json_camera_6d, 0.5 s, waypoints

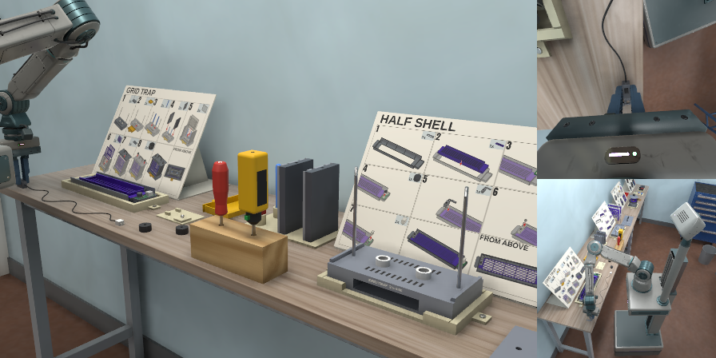R -710 2 1622, 0 97 26, -67 20 -72, 13. Base. Camera 442, -1 -96 -26
{"arm": {"position": [-0.710, 0.002, 1.622], "rotation": [0.742, 0.170, -0.648, -0.670, 0.195, -0.716], "gripper": 0.013}, "base": [0.000, 0.000, 0.000]}

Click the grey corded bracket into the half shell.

{"arm": {"position": [-0.694, -0.039, 1.611], "rotation": [0.640, 0.198, -0.743, -0.769, 0.171, -0.616], "gripper": 0.000}, "base": [0.000, 0.000, -0.001]}
